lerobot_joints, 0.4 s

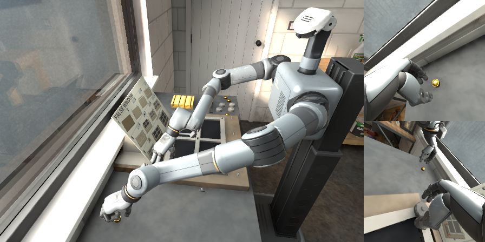R joints 80 12 -82 70 59 -46 38, 607 215 33, 1 2 -100, 68 73 2, 55, tips 16 11 124, 27 81 124, 6 82 125, -13 41 66. L joints 80 69 -109 69 80 -27 49, 720 475 26, 2 0 -100, -97 -26 -2, 33, tips 17 -22 123, 26 -72 125, 6 -71 125, -13 -40 67. Torso joints 671. Base. Camera 437 861 718, 12 -81 -57, -99 -13 -1
{"right_j1.pos": 79.7, "right_j2.pos": 11.8, "right_j3.pos": -81.8, "right_j4.pos": 70.5, "right_j5.pos": 58.8, "right_j6.pos": -45.9, "right_j7.pos": 38.4, "right_grip.pos": 57, "right_thumb_x.pos": 16.4, "right_thumb_y.pos": 10.8, "right_thumb_z.pos": 123.5, "right_index_x.pos": 26.7, "right_index_y.pos": 81.5, "right_index_z.pos": 124.5, "right_middle_x.pos": 5.6, "right_middle_y.pos": 82.2, "right_middle_z.pos": 124.9, "right_ring_x.pos": -13.1, "right_ring_y.pos": 40.5, "right_ring_z.pos": 66.2, "left_j1.pos": 80.4, "left_j2.pos": 68.8, "left_j3.pos": -109.4, "left_j4.pos": 69.4, "left_j5.pos": 80.0, "left_j6.pos": -26.7, "left_j7.pos": 49.3, "left_grip.pos": 34, "left_thumb_x.pos": 17.1, "left_thumb_y.pos": -22.0, "left_thumb_z.pos": 123.4, "left_index_x.pos": 25.8, "left_index_y.pos": -71.6, "left_index_z.pos": 124.8, "left_middle_x.pos": 5.6, "left_middle_y.pos": -71.3, "left_middle_z.pos": 124.7, "left_ring_x.pos": -13.1, "left_ring_y.pos": -40.1, "left_ring_z.pos": 66.8, "t1.pos": 671.1, "forward.pos": 0.0, "left.pos": 0.0, "turn_left.pos": 0.0}

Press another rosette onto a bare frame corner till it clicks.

{"right_j1.pos": 81.0, "right_j2.pos": 14.0, "right_j3.pos": -80.0, "right_j4.pos": 73.6, "right_j5.pos": 60.2, "right_j6.pos": -48.1, "right_j7.pos": 37.8, "right_grip.pos": 56, "right_thumb_x.pos": 16.4, "right_thumb_y.pos": 11.8, "right_thumb_z.pos": 123.5, "right_index_x.pos": 26.7, "right_index_y.pos": 80.7, "right_index_z.pos": 124.5, "right_middle_x.pos": 5.6, "right_middle_y.pos": 82.3, "right_middle_z.pos": 124.8, "right_ring_x.pos": -13.2, "right_ring_y.pos": 40.5, "right_ring_z.pos": 66.7, "left_j1.pos": 80.4, "left_j2.pos": 68.9, "left_j3.pos": -109.4, "left_j4.pos": 69.6, "left_j5.pos": 79.8, "left_j6.pos": -26.7, "left_j7.pos": 49.4, "left_grip.pos": 34, "left_thumb_x.pos": 17.0, "left_thumb_y.pos": -22.3, "left_thumb_z.pos": 123.1, "left_index_x.pos": 25.3, "left_index_y.pos": -71.1, "left_index_z.pos": 125.0, "left_middle_x.pos": 5.6, "left_middle_y.pos": -72.0, "left_middle_z.pos": 124.8, "left_ring_x.pos": -12.8, "left_ring_y.pos": -40.0, "left_ring_z.pos": 67.3, "t1.pos": 671.1, "forward.pos": -0.2, "left.pos": 0.0, "turn_left.pos": 0.0}
